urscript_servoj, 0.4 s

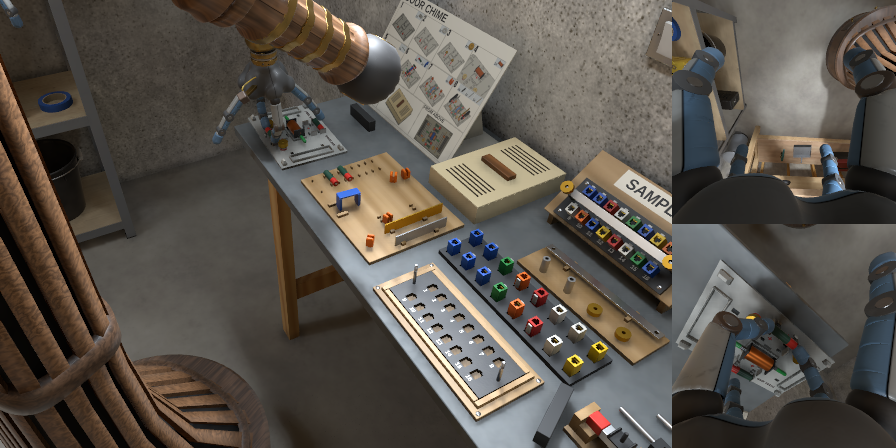R joints 23 52 -94 90 52 -87 11, 593 39 36, 0 0 -100, 52 86 0, 45, tips 0 -32 179, 133 0 168, 0 33 179, -132 0 168. L joints 3 75 94 125 -75 -96 -15, 293 654 277, 0 0 -100, 39 -92 0, 195, tips 0 110 179, 110 0 179, 0 -110 179, -110 0 179. Torso joints 532. Base. Camera -300 -779 788, 61 43 -66, 57 -82 0
servoj([0.3968, 0.9035, -1.6465, 1.5746, 0.9015, -1.5104, 0.1960]) # right
rq_move(196) # right
set_thumb([0.000, -0.032, 0.179]) # right
set_index([0.133, 0.000, 0.168]) # right
set_middle([0.000, 0.033, 0.179]) # right
set_ring([-0.132, 0.000, 0.168]) # right
servoj([0.0472, 1.3049, 1.6345, 2.1895, -1.3132, -1.6728, -0.2649]) # left
rq_move(0) # left
set_thumb([0.000, 0.110, 0.179]) # left
set_index([0.110, 0.000, 0.179]) # left
set_middle([0.000, -0.110, 0.179]) # left
set_ring([-0.110, 0.000, 0.179]) # left
set_torso([0.532])
set_base([0.000, 0.000, 0.0000])

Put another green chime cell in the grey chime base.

servoj([0.3984, 0.9032, -1.6474, 1.5754, 0.9002, -1.5090, 0.1949]) # right
rq_move(197) # right
set_thumb([0.000, -0.033, 0.179]) # right
set_index([0.132, 0.000, 0.168]) # right
set_middle([0.000, 0.032, 0.179]) # right
set_ring([-0.133, 0.000, 0.168]) # right
set_base([0.000, 0.000, -0.0002])
